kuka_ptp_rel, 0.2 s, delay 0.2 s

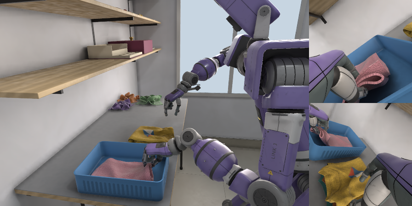R joints 43 91 -45 128 67 -25 10, 403 -268 163, 11 8 -99, 81 57 14, 28, tips 15 17 124, 15 77 125, 6 44 74, -10 40 66. L joints 23 19 -38 118 151 62 -130, 464 76 68, 40 1 -92, -92 -2 -40, 0, tips 16 -36 124, 16 -55 124, 7 -45 63, -10 -43 56. Torso joints 453. Base. Camera 291 750 569, 19 -93 -32, -98 -19 -3

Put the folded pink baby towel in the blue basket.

R: GRIP(27.4)
L: PTP_REL {A1 -0.32, A2 0.10, A3 -0.13, A4 0.39, A5 0.15, A6 0.52, A7 -0.13}
L: SET_thumb({thumb_x -0.4, thumb_y 1.0, thumb_z 0.5})
